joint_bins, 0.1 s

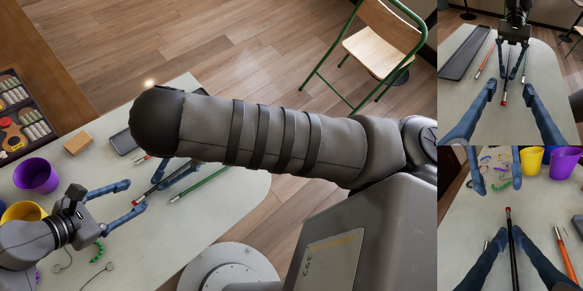R joints 95 -23 144 119 80 123 142, 432 -138 29, 31 77 -55, 93 -37 0, 8. L joints 54 28 -67 90 -94 78 -89, 456 -61 93, -31 -77 -56, -93 38 0, 54. Camera 269 58 763, 9 -46 -89, -89 -43 13

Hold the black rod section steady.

127 128 128 127 128 128 128 9 131 133 130 135 130 131 131 145
